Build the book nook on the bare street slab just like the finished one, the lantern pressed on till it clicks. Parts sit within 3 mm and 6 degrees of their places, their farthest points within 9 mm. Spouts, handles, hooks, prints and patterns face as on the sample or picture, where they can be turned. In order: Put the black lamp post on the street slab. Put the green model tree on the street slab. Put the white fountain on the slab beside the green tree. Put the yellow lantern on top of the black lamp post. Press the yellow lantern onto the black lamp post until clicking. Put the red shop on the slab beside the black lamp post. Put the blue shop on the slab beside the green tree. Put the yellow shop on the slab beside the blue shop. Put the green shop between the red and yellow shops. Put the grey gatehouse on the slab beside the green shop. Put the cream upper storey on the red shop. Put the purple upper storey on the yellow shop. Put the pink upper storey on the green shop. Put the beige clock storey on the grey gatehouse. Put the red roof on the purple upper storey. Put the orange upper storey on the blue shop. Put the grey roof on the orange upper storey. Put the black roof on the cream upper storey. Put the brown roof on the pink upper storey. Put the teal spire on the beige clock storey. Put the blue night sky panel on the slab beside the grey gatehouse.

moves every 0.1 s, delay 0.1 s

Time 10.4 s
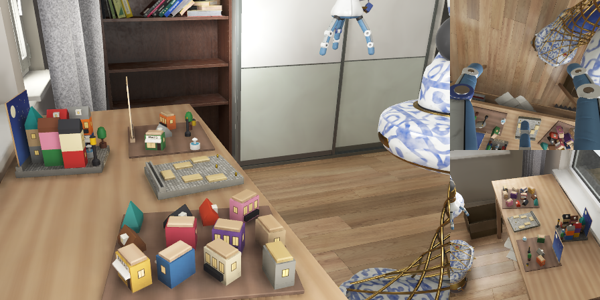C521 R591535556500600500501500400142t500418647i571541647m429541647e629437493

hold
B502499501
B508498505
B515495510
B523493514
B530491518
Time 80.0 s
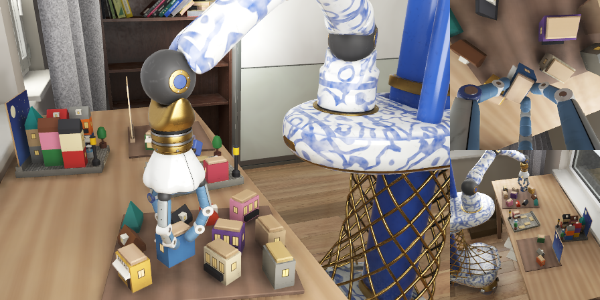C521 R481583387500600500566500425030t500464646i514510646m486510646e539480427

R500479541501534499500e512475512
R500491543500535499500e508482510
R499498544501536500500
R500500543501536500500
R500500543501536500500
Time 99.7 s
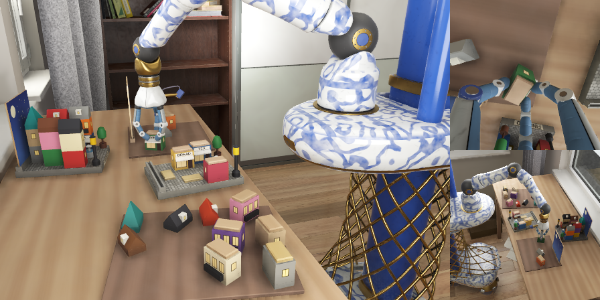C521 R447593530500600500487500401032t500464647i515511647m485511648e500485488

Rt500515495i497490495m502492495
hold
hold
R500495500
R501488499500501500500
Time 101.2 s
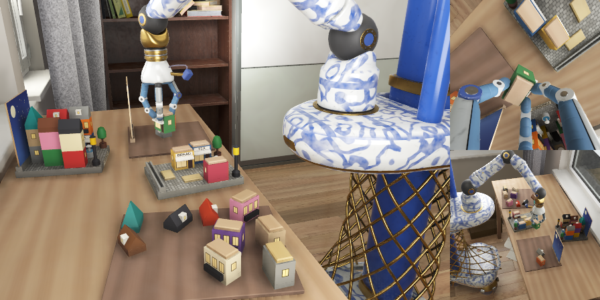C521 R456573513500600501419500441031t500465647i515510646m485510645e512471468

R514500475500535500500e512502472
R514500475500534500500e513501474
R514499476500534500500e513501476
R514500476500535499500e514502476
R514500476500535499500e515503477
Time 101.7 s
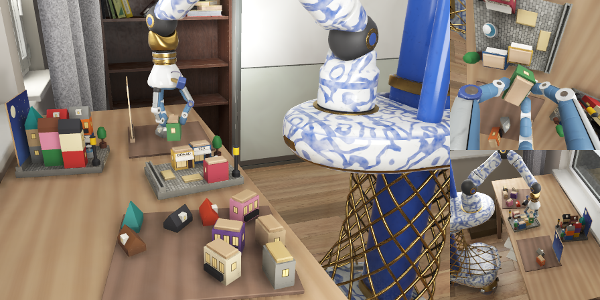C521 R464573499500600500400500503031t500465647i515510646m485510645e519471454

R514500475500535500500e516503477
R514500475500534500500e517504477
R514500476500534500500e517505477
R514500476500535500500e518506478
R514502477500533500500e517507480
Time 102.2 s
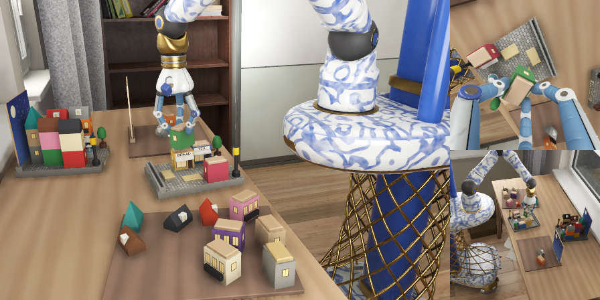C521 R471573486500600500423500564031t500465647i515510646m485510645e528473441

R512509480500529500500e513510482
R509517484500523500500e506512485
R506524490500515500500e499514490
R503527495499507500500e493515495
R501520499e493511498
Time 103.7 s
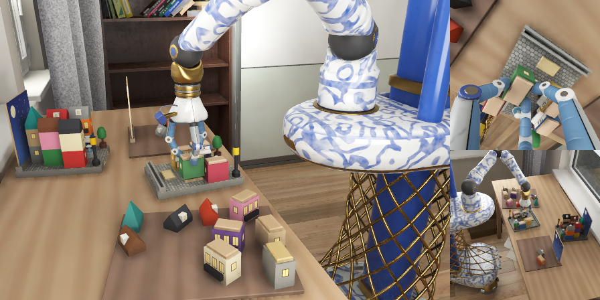C521 R478588476498600499462500593031t500465647i515510646m485510645e531481431

R501505500
R500505500
R500504500t500502500i503499501m498499502
R500505500t500503500i505498502m496498503
R500506500t500504500i506497503m496497503
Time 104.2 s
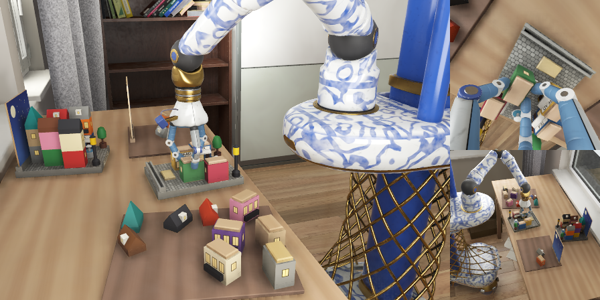C521 R478590476498600499462500593033t500464647i515511646m485511646e530482432

Rt500507499i506496502m494495503
R501505499499500500500t500510498i506495502m493494503
Rt500512497i506494501m492493502
hold
Rt500488499i511506500m490506500
Rt500478498i510506499m491505498
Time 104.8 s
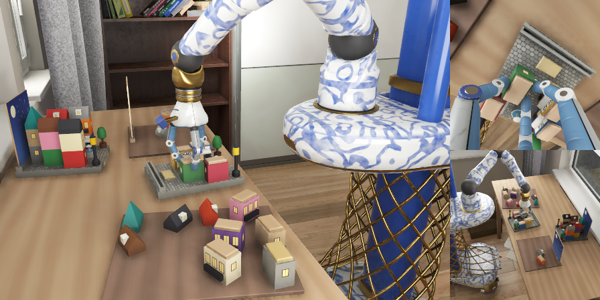C521 R478591476498600499463500593033t500463647i517510648m485511647e530482432

Rt500476498i509505498
R500502499t500491499i511506499m489505499
Rt500505501i506503501m484506502
Rt500510501i501500502m481506503
Rt500509501i497498501m495501502
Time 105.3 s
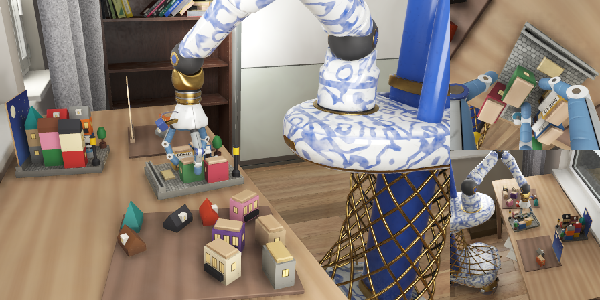C521 R478592476498600498462501593066t500444646i530518646m472518645e530483432

Rt500506500m505497501
Rm509496500
Rt500502500
Rm503498499
Rt500501500
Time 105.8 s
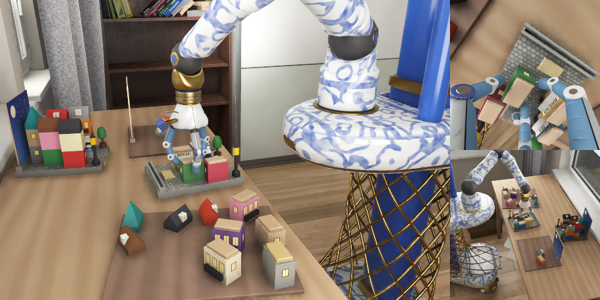C521 R478592476498600498462501593058t500454647i528516647m471517647e529483432

hold
R500499500
R500494500
R501487500
R502481497500498500500
R504478492500496500500
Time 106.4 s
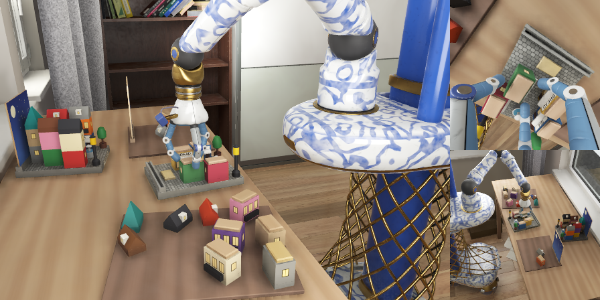C521 R478588476498600498462501593057t500455647i528516647m472516646e531481432

R509485480501491500500e523491492
R515494468501485500500e528494487
R519499456500480499500e532494486
R522500449500477499500e536493487
R525500445500475500500e538493489
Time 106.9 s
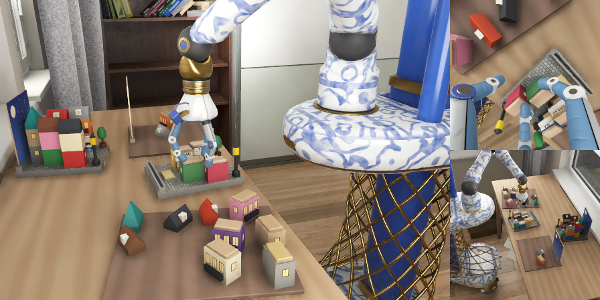C521 R485583459499600498439500580057t500455647i528516647m472516646e544476428

R525500446500475500500e537494491
R524500446500475499500e534497493
R524500445500474499500e531498494
R523500446500475500500e528499495
R524500446500475500500e526502496
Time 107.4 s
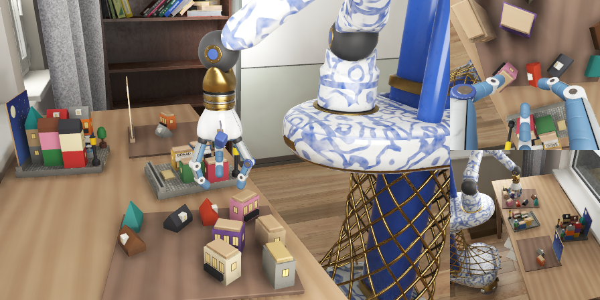C521 R498583429499600499409500542057t500455647i528516647m472516646e564473422

R524500446500475499500e523504496
R524500445500475499500e520505495
R523500445499476500500e518507495
R523500446499476500500e515509495
R521504452500478500500e510511494
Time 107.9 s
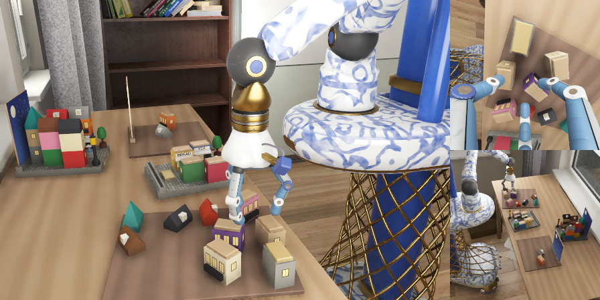C521 R511583399500600500400500497057t500455647i528516647m472516646e576476419

R518509461500482500500e506512493
R511511475499488500500e502511494
R506510487499494499500
R502506496
R500501499499500500500
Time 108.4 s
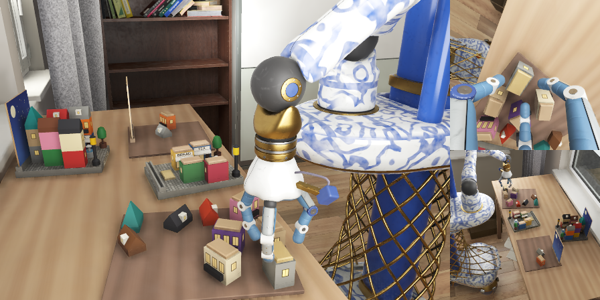C521 R518588384500600501404501472057t500455647i528516647m472516646e580482416

hold
hold
R499500501
hold
R500502500
R500506500
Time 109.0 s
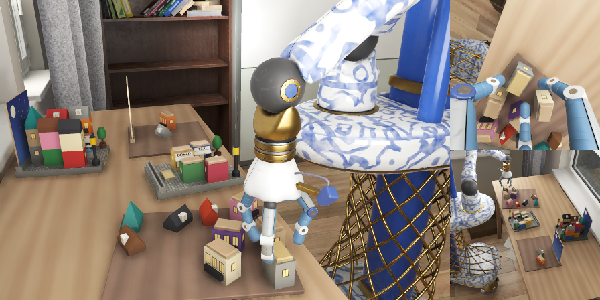C521 R518588384500600500404500473057t500455647i528516647m472516646e579482416

R499510501500499500500
R499513501
R500513500
R500510500
R500505500
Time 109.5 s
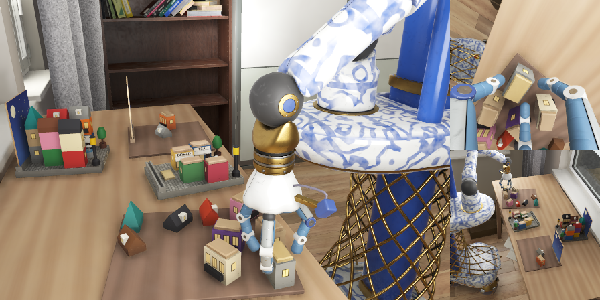C521 R518593384500600500404500472057t500455647i528516647m472516646e578485415

R500502500
hold
hold
hold
Rt500511500i489493499m511494500
hold
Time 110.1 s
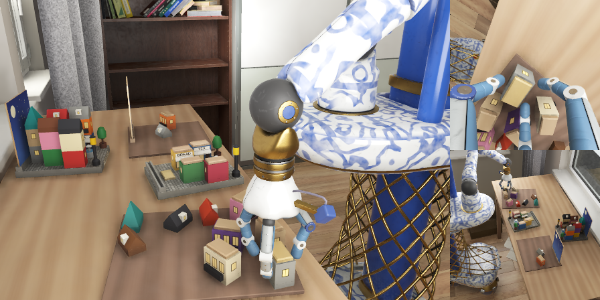C521 R518595384500600500404500472057t500455647i528516647m472516646e577486414

Rt500509500
Rt500505500
Rt500507499i495497500m505496500
Rt500509498i494495499m506494499
Rt500510497i493494499m507492498
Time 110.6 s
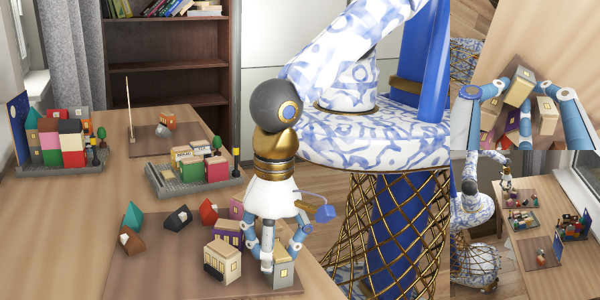C521 R518595384500600500404500472035t500464647i517511647m483511648e577486414

Rt500511497i493492498m507491497
Rt500513496i495492497m506491496
Rt500514495i497491495m504491494
hold
hold
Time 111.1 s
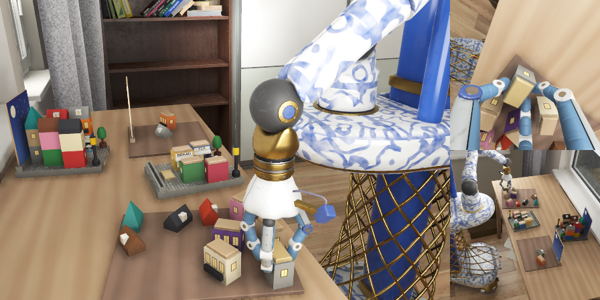C521 R518595384500600500404500472031t500465647i515510647m485510646e578486414

R500494500
R500487500
R500474501e507487506
R499462502e508481510
R496459508e505478513
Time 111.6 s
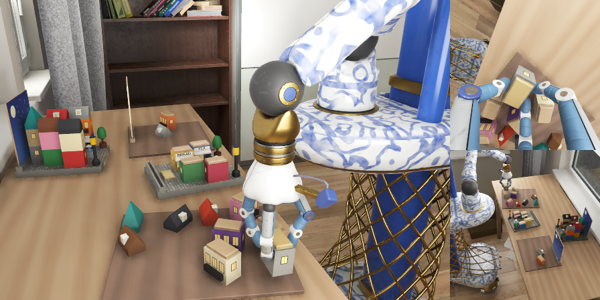C521 R518587384500600500404500472031t500465647i515510646m485510645e579483416

R490463516
R482475528501499500500
R475488539
R470495546500499500500e480487509
R469499549500498500500e477490508
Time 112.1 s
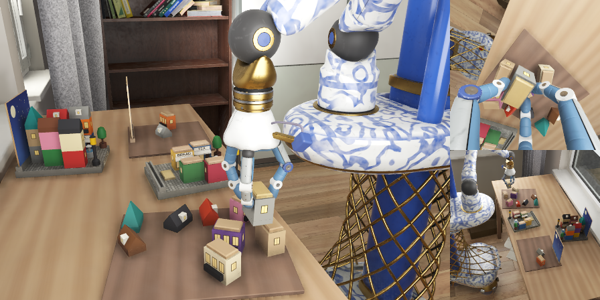C521 R509573398500600500404500471031t500465647i515510646m485510645e577471423

R468500550e474492508
R468500550501499500500e472493509
R468500550501499500500e471494509
R469500550501499500500e470496510
R469499549500498500500e469498511
